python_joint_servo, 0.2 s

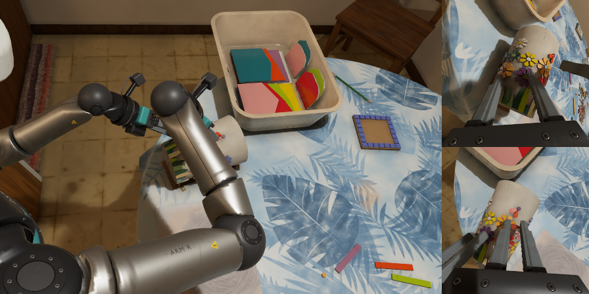R joints 63 31 -69 107 -141 98 71, 484 -93 176, 48 -12 -87, -12 -99 7, 16. L joints 15 13 -25 110 -151 68 47, 465 -7 118, 56 -52 -65, 5 -76 64, 45. Torso joints 233. Camera 55 -347 886, 49 25 -83, 60 -79 11
right.servo_j([1.097, 0.535, -1.212, 1.868, -2.456, 1.703, 1.236])
right.gripper.move(0.016)
left.servo_j([0.258, 0.233, -0.442, 1.915, -2.629, 1.182, 0.825])
left.gripper.move(0.045)
torso.move(0.233)

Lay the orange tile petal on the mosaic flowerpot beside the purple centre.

right.servo_j([1.103, 0.515, -1.219, 1.835, -2.469, 1.684, 1.221])
right.gripper.move(0.012)
left.servo_j([0.261, 0.230, -0.445, 1.908, -2.634, 1.185, 0.825])
